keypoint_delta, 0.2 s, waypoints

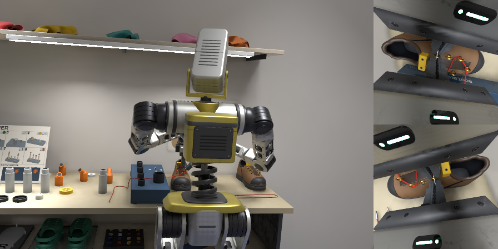R 35 459 1785, -66 75 10, -4 -17 98, 4. L 6 448 1782, -1 98 18, 4 18 -98, 4. Base. Camera 554, 1 13 99, 100 -6 0

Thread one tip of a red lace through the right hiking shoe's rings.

R500500500500499505500501496 L500500500501502490500498510 B500500500
